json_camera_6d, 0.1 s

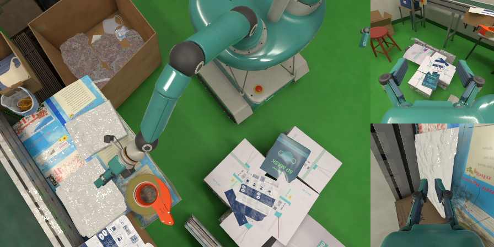R -280 195 1097, -69 61 38, 40 -11 91, 19. L 581 -215 974, -25 96 9, -97 -25 3, 96. Camera 1809, -1 -21 -98
{"right": {"position": [-0.280, 0.195, 1.097], "rotation": [-0.599, -0.782, 0.171, 0.402, -0.110, 0.909], "gripper": 0.019}, "left": {"position": [0.581, -0.215, 0.974], "rotation": [-0.054, 0.081, -0.995, -0.967, -0.251, 0.032], "gripper": 0.096}}

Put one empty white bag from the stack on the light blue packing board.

{"right": {"position": [-0.276, 0.187, 1.094], "rotation": [-0.599, -0.783, 0.169, 0.404, -0.112, 0.908], "gripper": 0.019}, "left": {"position": [0.581, -0.215, 0.974], "rotation": [-0.055, 0.081, -0.995, -0.967, -0.251, 0.033], "gripper": 0.096}}
